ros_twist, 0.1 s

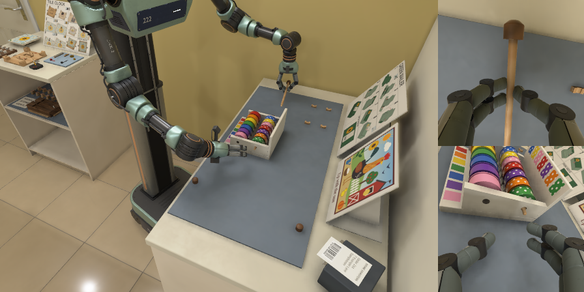R 518 -44 62, 21 82 -53, 86 9 49, 41, tips 0 -29 145, 12 28 147, -12 29 147. L 421 477 70, 7 4 -100, 92 38 8, 3, tips 0 9 145, 12 -11 146, -12 -11 146. Base. Camera 985 -690 782, -49 57 -66, 76 65 0

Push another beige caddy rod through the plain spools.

right_twist: {linear: {x: -0.082, y: 0.089, z: -0.055}, angular: {x: 0.26, y: 0.02, z: 0.20}}
right_gripper: {position: 0.041}
right_thumb: {thumb_x: 0.000, thumb_y: 0.000, thumb_z: 0.000}
right_index: {index_x: 0.000, index_y: 0.000, index_z: 0.000}
right_middle: {middle_x: 0.000, middle_y: 0.000, middle_z: 0.000}
left_twist: {linear: {x: -0.117, y: -0.151, z: -0.018}, angular: {x: -0.04, y: 0.12, z: -0.26}}
left_gripper: {position: 0.000}
left_thumb: {thumb_x: 0.000, thumb_y: 0.000, thumb_z: 0.000}
left_index: {index_x: 0.000, index_y: 0.000, index_z: 0.000}
left_middle: {middle_x: 0.000, middle_y: 0.000, middle_z: 0.000}
cmd_vel: {linear: {x: 0.000, y: 0.000}, angular: {z: 0.00}}
